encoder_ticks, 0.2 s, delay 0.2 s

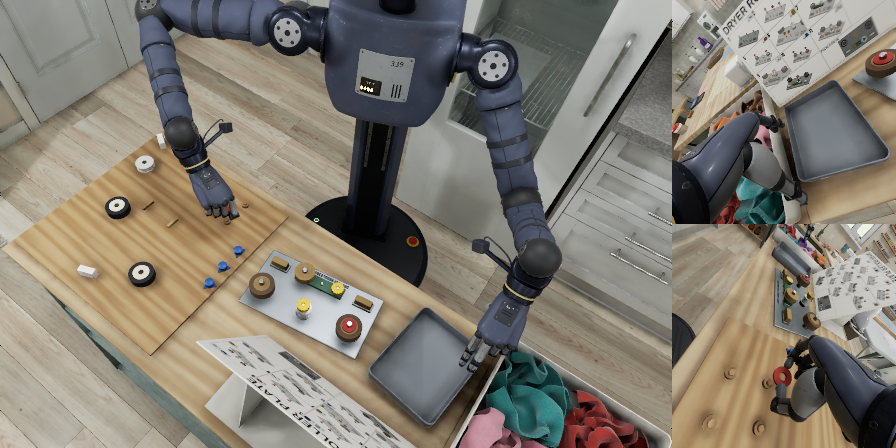R joints 21 89 -47 121 96 -35 -32, 389 -316 58, 0 0 -100, 59 80 0, 14, tips 17 26 107, 18 66 108, 6 44 65, -10 42 57, -22 41 52. L joints 33 28 -3 95 39 -90 -10, 599 310 119, 0 0 -100, -94 33 0, 96, tips 15 12 123, 24 -105 124, 6 -106 125, -10 -40 66, -21 -39 60. Torso joints 711. Base. Camera 1061 75 1075, -57 -9 -82, -23 97 5
2292,3061,1519,3424,3139,1645,1679,14,17,26,107,18,66,108,6,44,65,-10,42,57,-22,41,52,2421,2365,2011,3132,2493,1028,1934,96,15,12,123,24,-105,124,6,-106,125,-10,-40,66,-21,-39,60,711,0,0,2048

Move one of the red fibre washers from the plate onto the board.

2286,3057,1514,3418,3136,1647,1670,0,17,30,105,19,61,106,6,44,64,-11,43,57,-21,41,52,2421,2365,2010,3132,2492,1028,1934,96,15,12,123,24,-106,124,6,-106,125,-10,-41,67,-22,-39,59,711,0,0,2048
